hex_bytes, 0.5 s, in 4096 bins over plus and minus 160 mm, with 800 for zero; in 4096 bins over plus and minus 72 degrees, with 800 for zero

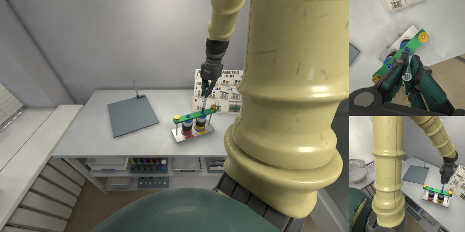R 161 407 569, -1 100 0, 78 1 -63, 7. Head -39 45. Camera 705, 0 71 70, 100 0 0

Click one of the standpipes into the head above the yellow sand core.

7FD800872800800800FFF800800
